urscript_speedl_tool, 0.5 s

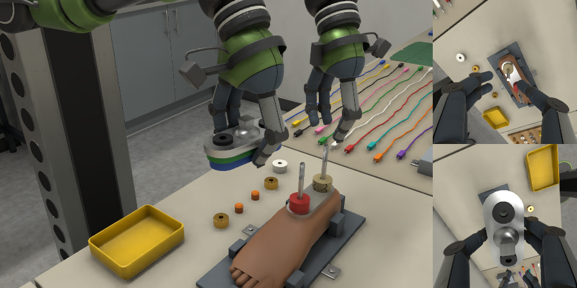R 30 246 454, -2 100 3, -57 -4 82, 30, tips 0 -23 144, 12 24 146, -12 24 146. L 169 275 578, -1 100 4, 25 4 -97, 40, tips 0 29 145, 12 -28 147, -12 -28 146. Base. Camera 464, -2 47 88, 100 4 0

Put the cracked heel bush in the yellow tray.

speedl(in_tool([0.184, -0.017, -0.031, 0.00, -0.01, 0.28]), a=5) # right
rq_move(225) # right
set_thumb([0.000, 0.000, 0.000]) # right
set_index([0.000, 0.000, 0.000]) # right
set_middle([0.000, 0.000, 0.000]) # right
speedl(in_tool([-0.004, 0.005, 0.003, 0.00, 0.00, 0.00]), a=5) # left
rq_move(172) # left
set_thumb([0.000, 0.000, 0.000]) # left
set_index([0.000, 0.000, 0.000]) # left
set_middle([0.000, 0.000, 0.000]) # left
set_base([0.000, 0.000, 0.000])
